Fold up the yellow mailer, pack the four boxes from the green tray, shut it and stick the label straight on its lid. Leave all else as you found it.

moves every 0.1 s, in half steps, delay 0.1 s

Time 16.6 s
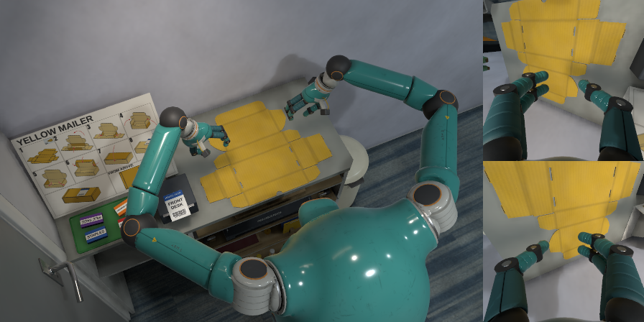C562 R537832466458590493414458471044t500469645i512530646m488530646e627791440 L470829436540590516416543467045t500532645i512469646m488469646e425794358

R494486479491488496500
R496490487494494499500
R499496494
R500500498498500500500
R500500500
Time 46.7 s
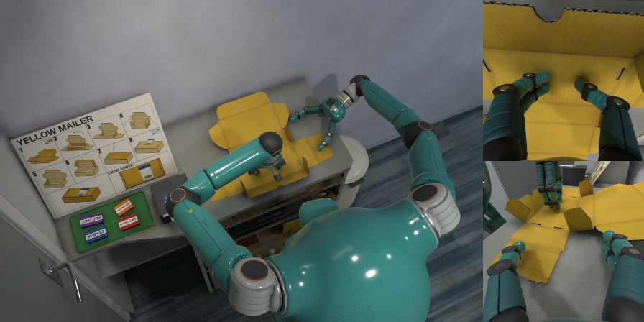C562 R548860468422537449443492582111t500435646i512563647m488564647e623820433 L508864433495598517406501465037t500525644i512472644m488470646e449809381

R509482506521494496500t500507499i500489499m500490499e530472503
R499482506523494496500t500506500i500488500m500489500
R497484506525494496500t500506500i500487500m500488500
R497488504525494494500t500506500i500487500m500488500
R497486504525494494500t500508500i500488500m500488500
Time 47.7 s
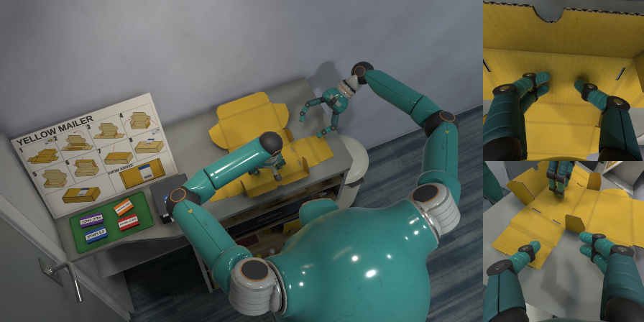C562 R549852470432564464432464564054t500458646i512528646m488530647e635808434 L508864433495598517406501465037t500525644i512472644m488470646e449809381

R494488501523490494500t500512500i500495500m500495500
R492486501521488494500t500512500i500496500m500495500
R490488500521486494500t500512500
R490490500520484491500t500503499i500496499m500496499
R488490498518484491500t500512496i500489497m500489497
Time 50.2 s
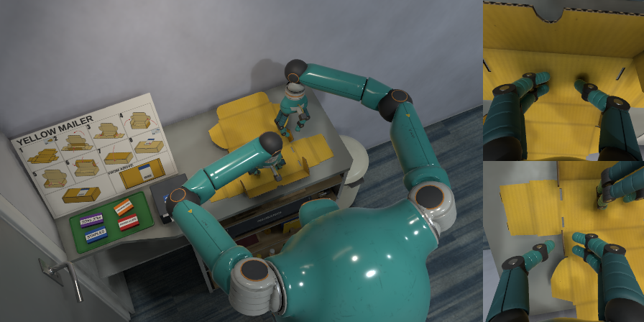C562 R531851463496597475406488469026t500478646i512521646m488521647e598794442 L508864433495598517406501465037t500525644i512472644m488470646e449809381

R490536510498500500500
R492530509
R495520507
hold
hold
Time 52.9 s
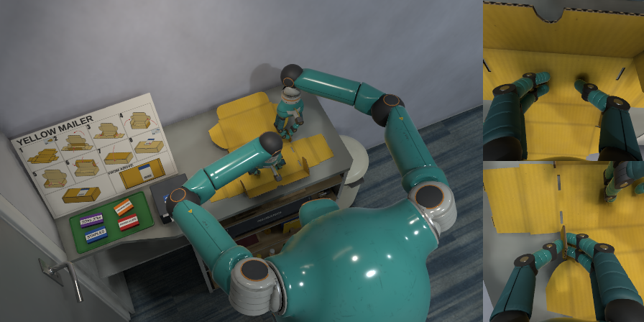C562 R530858465497597474406488469000t500494645i512508646m488507646e594797441 L508864433495598517406501465037t500525644i512472644m488470646e449809381

hold
Rt500528482
R498500502498500500500
R499498492492502497500
R502496480489502496500e498494500
R505498472496500499500
R508500469508500503500
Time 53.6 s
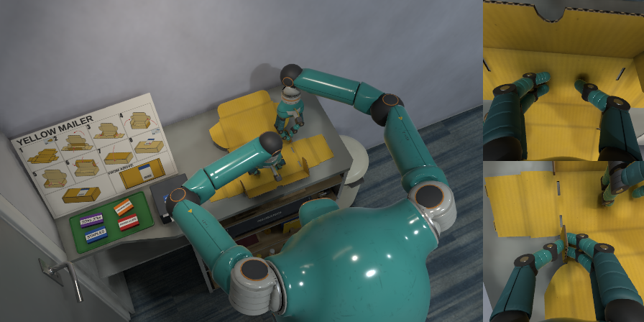C562 R531857462497596471405489471000t500494645i512509647m488506645e596796441 L508864433495599516406501465037t500526644i512473644m488470646e449808381

R508504469517500507500
R507506471525498510500i500476487m500479490
R505508472528498511500
R505512474530498512500
R505516474528498511500i500475486m500480490
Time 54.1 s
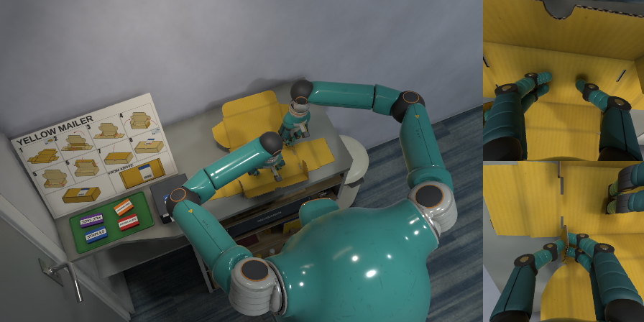C562 R532857458488599498406488468000t500494645i512509647m488506645e611795442 L508864432495599516406500465037t500527644i512475644m488470646e450808381

R505518474528500511500
R504522476528500511500
R504524476528498511500
R504528476529498509500
R504530478529498509500i500476487m500479489
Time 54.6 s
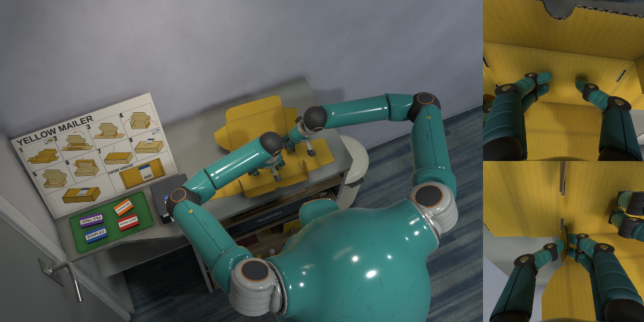C562 R533858454478593529407489464000t500494644i512509647m488506645e619796441 L508864432494599516406500465037t500527644i512475644m488470646e450808381

R504532480528498511500
R503532482527498511500e511528494
R502530488515498505500
R499526494
hold
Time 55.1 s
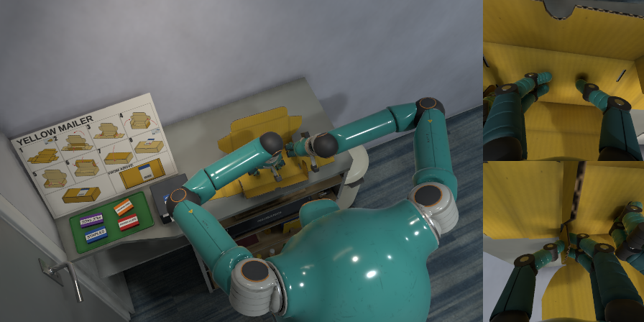C562 R534859452471583548408490461000t500495644i512510647m488506645e622800440 L508864432494599516406500465037t500527644i512475644m488470646e450809381

hold
Rt500521487i500481490m500483492
Rt500508497i500493498m500494498
Rt500499500i500501500m500501500
R500520498t500498500i500501500m500502500
Rt500496500i500502499m500503500
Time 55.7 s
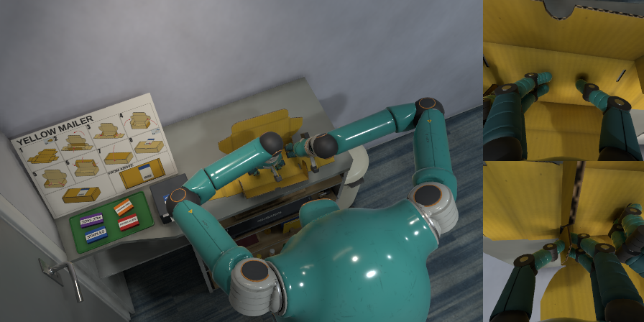C562 R534860452471583547408490461000t500493644i512512648m488508646e622801440 L508864432494599516406500465037t500527644i512475644m488470646e450809381

Rt500496500i500503500m500503500
Rt500486500i500511499m500512500
Rt500479501i500518500m500520501
Rt500474501i500523500m500526501
Rt500473501i500526500m500528501
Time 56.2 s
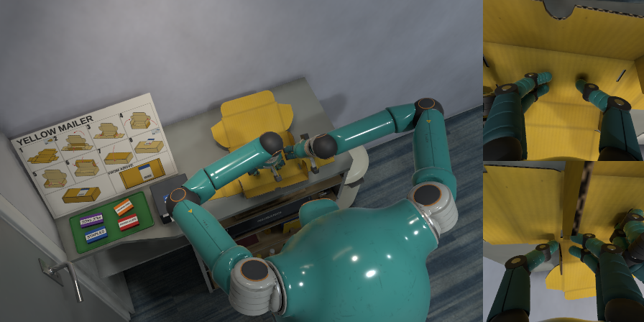C562 R534861451471584546408490461039t500472645i512528647m488527647e622801440 L508864432494598516406500465037t500527644i512475644m488470646e449809381

Rt500472500i500527499m500529500
Rt500474500i500528499m500529499
Rt500472499i500528499m500528499
Rt500479500i500530497
Rt500488500i500526495m500515498
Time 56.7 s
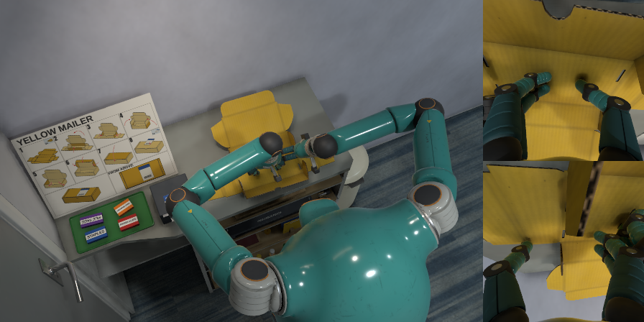C562 R535862452472584546408491461120t500430646i512564649m488569647e622801439 L508864432495598517406501465035t500526644i512474644m488474646e449809381

Rt500494500i500522493m500511498
Rt500498500i500518492m500508498
Ri500515492m500502500
Rt500501500i500514492m500496501
Rm500494502
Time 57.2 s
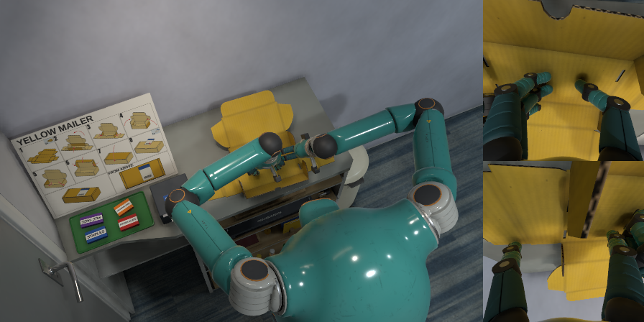C562 R535862452473584547408491462126t500425646i512573648m488578646e622801439 L508864432495598517406501465034t500526644i512474644m488476645e449809380

R493496495i500515492
R498482487i500515491
R502466480
R506456477497500504500
R507456475493502505500i500517491m500502499
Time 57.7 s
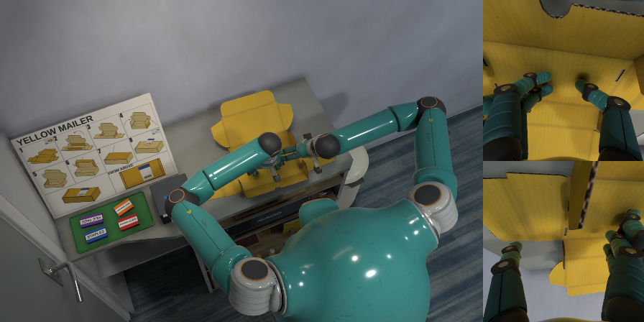C562 R537857449473584547408491462126t500425646i512570648m488572648e624798440 L507864432495598517406502465035t500526644i512473644m488476646e448809380

R508460479486506510500
R511468486479508513500i500521490
R509476495477512514500i500522490
R508486503475514514500i500521490
R509494508475514514500
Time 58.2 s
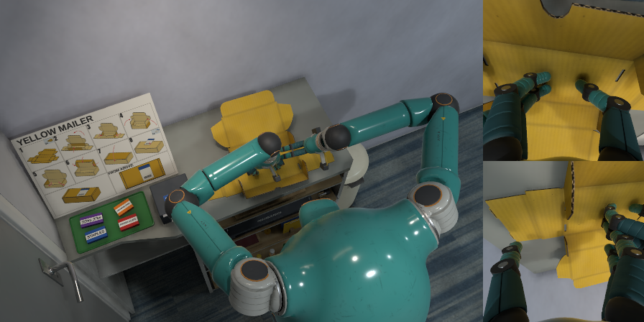C562 R541849446469588535406477473126t500425646i512582643m488574647e632793438 L507864433495599517407501464036t500527644i512474644m488473646e449809380

R510496510476516512500i500508496
R513498508474516512500i500501500
R513498508476514512500i500489507
R515498509476514512500i500485508
R513498508476514512500i500487506
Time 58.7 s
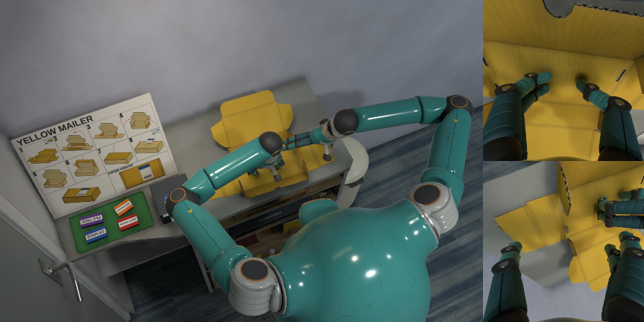C562 R544848447462590519408463492126t500425646i512582644m488574647e640792434 L508864433494598516406500465038t500528644i512475644m488470646e449809381

R513500508476514510500
R513498508476514510500
R513498506476514510500
R513498506476514512500
R513500508476514512500
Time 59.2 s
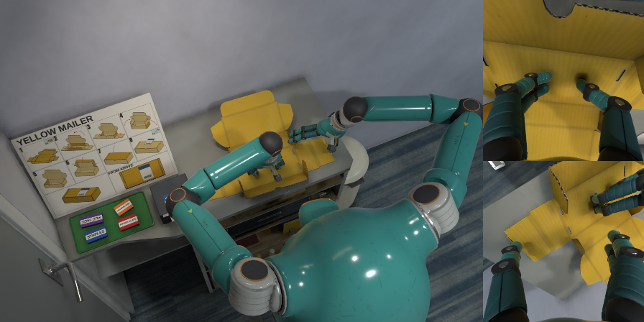C562 R548847448454589505412454514126t500425646i512574646m488574647e647792431 L508864433494598516406500465038t500528644i512475644m488470646e449809381

R513500508476514510500
R513500506476514510500
R513498508476514512500
R513500508476512512500
R511502508476512510500
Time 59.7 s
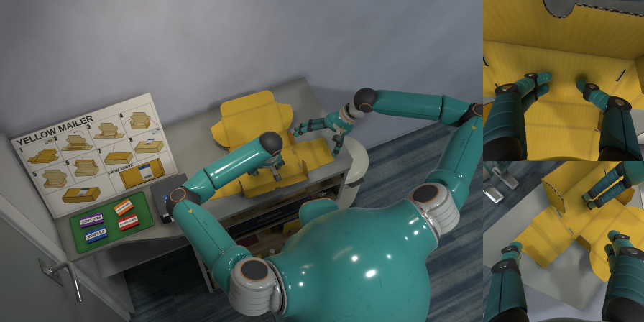C562 R552846449444582490421451537126t500425646i512574646m488574647e652793427 L508864433494598516406500465038t500528644i512475644m488470646e449809381

R506506509476514510500
R506508511476514510500e507508493
R504508511474512510500e505510495
R504510513474512510500
R500514512474512510500
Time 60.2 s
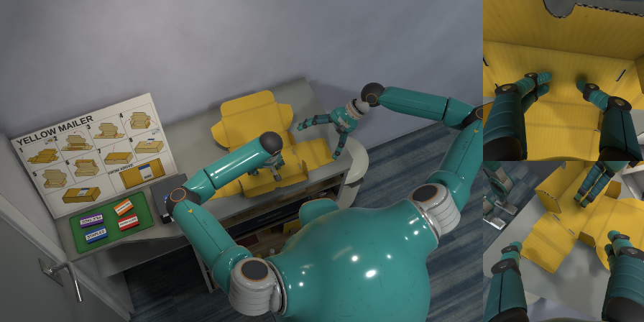C562 R553848451435574481431454556126t500425646i512574646m488574647e654796426 L508864433494598516406500465038t500528644i512475644m488470646e450808381

R500516512476512510500
R498518514474512510500
R497518516474512510500
R493520515474510510500
R493522515474510508500
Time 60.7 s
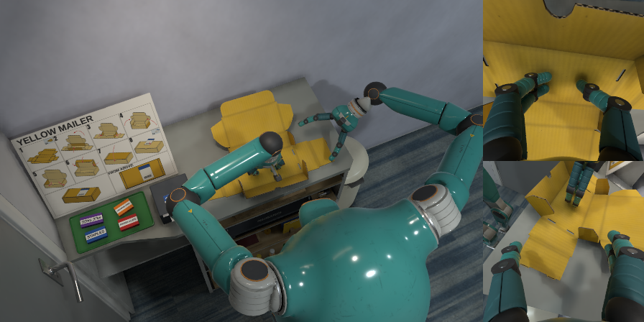C562 R553852454426560471442465574126t500425646i512574646m488574647e652804425 L508864433494598516406500465038t500528644i512475644m488470646e450808381

R491524517474510508500
R491524517474512508500
R493524517474512508500
R493524517474512510500
R491524515474510510500
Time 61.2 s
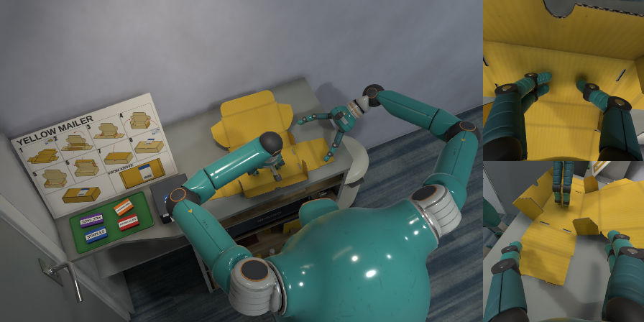C562 R551857458419548466452479585126t500425646i512574646m488574647e647814425 L508864433494598516406500465038t500528644i512475644m488470646e450808381

R491524517474510508500
R491524517474510508500
R491524515474510508500
R494516509485508505500
R497506506
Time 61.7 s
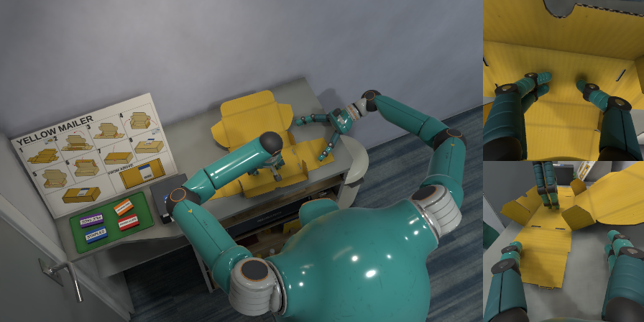C562 R549863461413534465461494592126t500425646i512574646m488574647e642822425 L508864433494598516406500465038t500528644i512475644m488470646e450809381

R497500504500500500500
hold
R500502502
hold
R500502502
R489504504
R470508509e476500512
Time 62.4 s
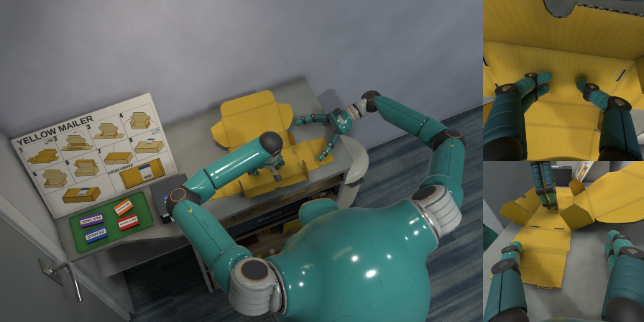C562 R548863461413534465461494592126t500425646i512574646m488574647e641822425 L508864433494598516406500465038t500528644i512475644m488470646e450808381

R454508506
R448506497
R448504485
R451502477
R467502470
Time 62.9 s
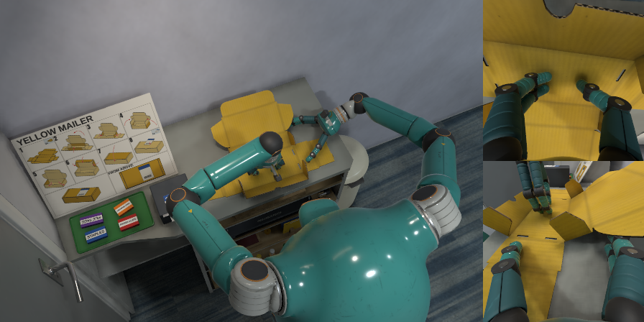C562 R537864460413534465461494592126t500425646i512575646m488574647e634823427 L508864433494598516406500465038t500528644i512475644m488470646e450808381

R491502460
R512500457500496500500i500499501
R519498463504488503500i500498501e521494494
R518496465505482507500t500496498
R516496466505480509500t500491496
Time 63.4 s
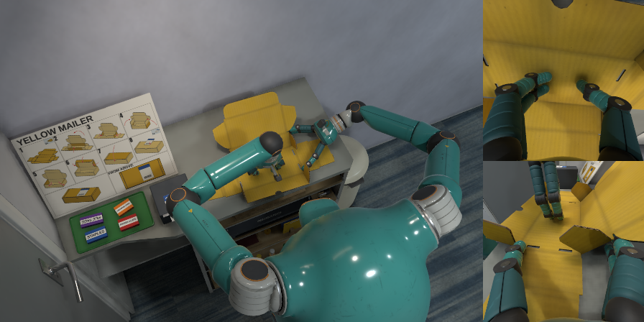C562 R537863450414534462457492590126t500432649i512576646m488574647e639823425 L508864433494599516406500465038t500528644i512475644m488470646e450808381

R508496469505488509500t500489495i500496501
R496500475503502507500t500493497
R489502482501514504500t500499500i500495502
R482504485500520502500t500501501i500494503
R482504489498520502500t500507501i500495502m500495500
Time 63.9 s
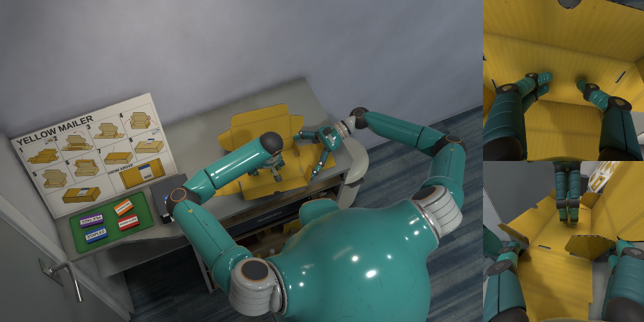C562 R537863444411530466461486591126t500423645i512578644m488574647e645826420 L508864432494599516406500465038t500529644i512476644m488470646e450808381

R483502491496516499500
R483500495496512497500i500496502
R484498501494510497500t500509503m500496500
R485498505492508497500t500510503m500496500
R484498507493506495500m500496500
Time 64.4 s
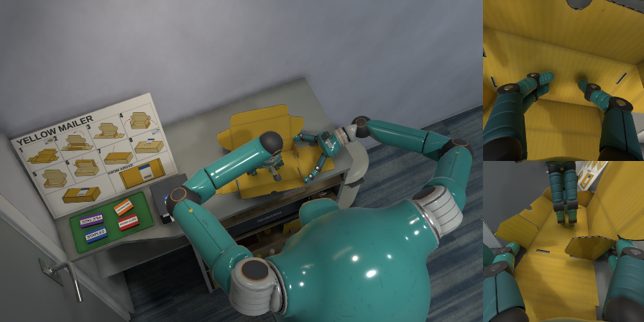C562 R535863443409531472468490594126t500422643i512578645m488567647e647825419 L507864433493598516406499465040t500531645i512479643m488470646e450808381

R484498507493506495500t500511503m500496499
R482496507492506497500m500496499
R482496507492506497500t500508504m500496500
R482494507493506495500t500507504m500495500
R485494505494506497500m500494500
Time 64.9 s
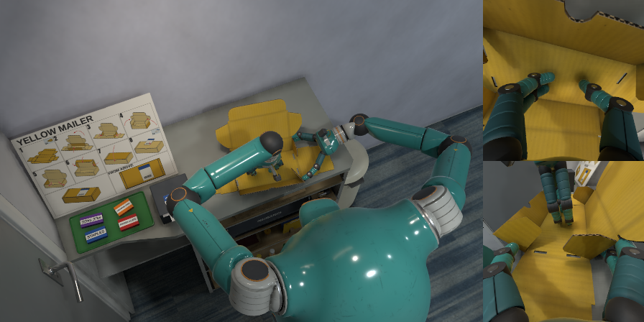C562 R534863445410534472469497595126t500421642i512577645m488561647e645823421 L507864433492598516406498465040t500532645i512480643m488470646e450808381

R485494503496506499500
Rt500507503m500495500
Rm500494500
hold
Rt500512505i500494502
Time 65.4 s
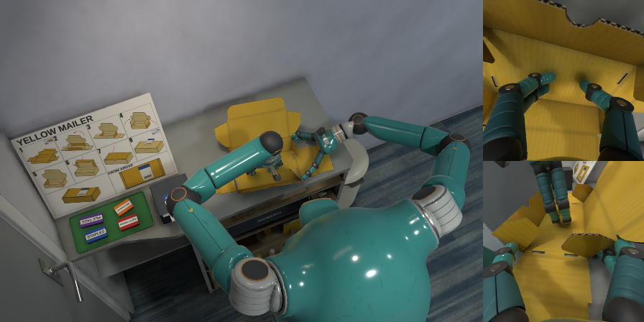C562 R534863445410535473470499595126t500420642i512576646m488553646e645823422 L507864433492598516406498465041t500533645i512480643m488470646e450808381

Rt500523508i500486505m500489501
R490496500498502502500t500511505i500494503m500495501 L500526498
R494498501500500502500t500499499i500503499m500501500 L502528498
R495500503502498502500t500496498m500503499 L502530498
R499500504502496502500t500495498m500504499 L501534496
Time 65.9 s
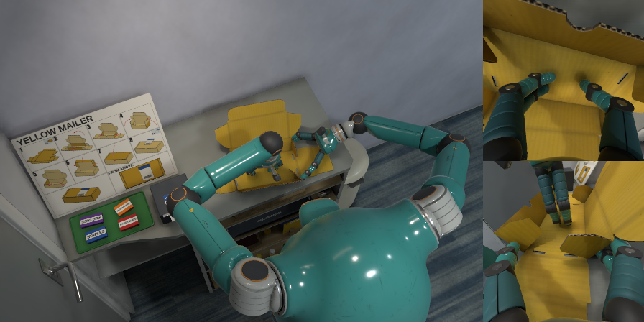C562 R534862445410534471469498595125t500421643i512574647m488553647e645823422 L507865433492598516406498465041t500534645i512481643m488470646e450808381

R504502503502494502500m500504500e499496506
R508502503502494502500t500501501i500499500m500509500e499496506
R509502506504494501500t500504502i500497501m500516500e498500502
R509502506504492501500t500506503i500496502m500512501e498500500 Lt500497500
R508502503504492503500i500496502m500510500
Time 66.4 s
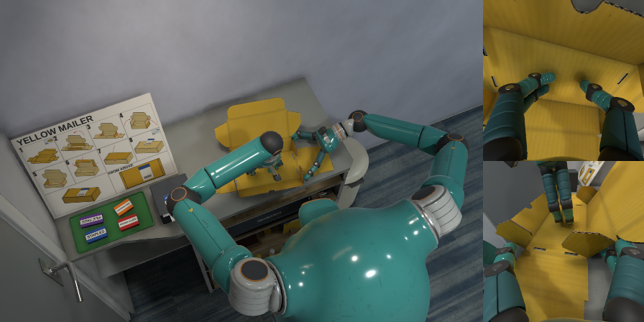C562 R536863445412533467463496593126t500420643i512576645m488568646e644823422 L507865433492598516406498465041t500534645i512480643m488470646e450808381

R508504503504494503500t500503502i500496502
R507502497504494503500t500502501i500495502 Lt500495500i500491504m500501500
R506500491508496503500 Lt500494500i500492504m500502500
R504498487508498503500i500495502 Lt500493500m500503500
R503498484508498503500i500495502
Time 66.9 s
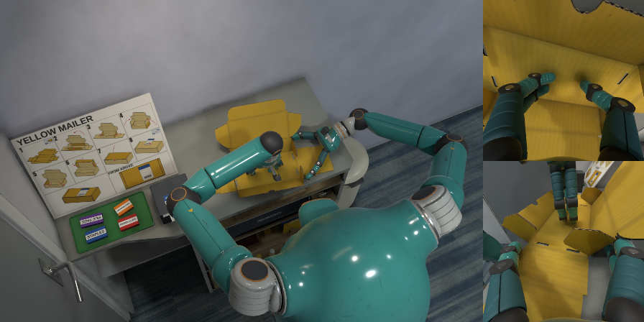C562 R537863444413533464459490591126t500425645i512576646m488574646e645824421 L507865433492598516406498465041t500534645i512480643m488472646e450808381

R500500486507500505500i500494502 Lt500494500m500501500
R499502486505500505500i500494503 Lt500495500m500499500
R498500487503500505500 Li500491503
R499500492i500493503 Lt500496500
R499500496502500500500i500491503 Li500490504
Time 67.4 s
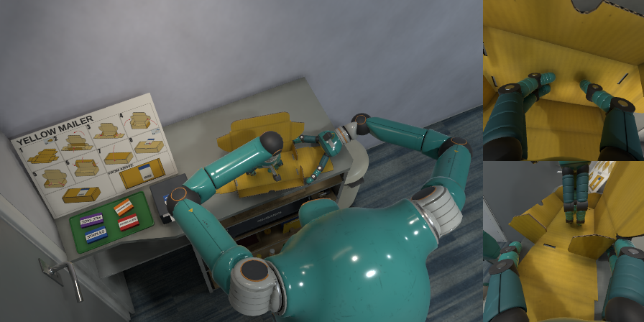C562 R538863441411531465460485590126t500425645i512577646m488574646e647825419 L507865433492598516406498465040t500534645i512480642m488472646e450808381

Ri500491503 Li500491504
Ri500492503 Lt500495500i500492504
Lt500494500m500501500
R498502498500500500500i500492503
R497502493500504500500
R494502489500508502500
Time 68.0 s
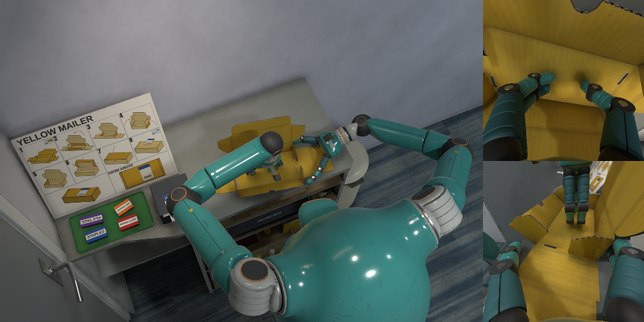C562 R537863441411531466461485591126t500425645i512575646m488574646e648825419 L507865433492598516406498465040t500533644i512480642m488472646e450808381

R492502486502510502500
R490502488500512502500
R488502490500514500500
R484502489500516500500i500491504
R482502489500516502500
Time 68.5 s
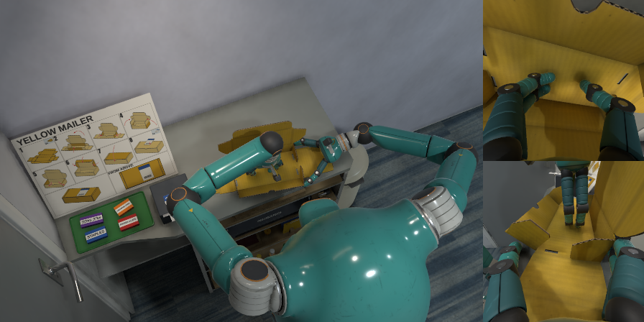C562 R535863439407530478472484595126t500425645i512575646m488574646e651826415 L507865433492598516406498465040t500534645i512480642m488472646e450808381

R483502491498514500500t500506500i500496502m500494500
R487500496496506497500t500501500i500496501
R490500500494502497500t500502501i500495502m500499500
R489500502492500497500t500512505i500485506m500492504
R491498503492500497500t500528507i500475508m500483506
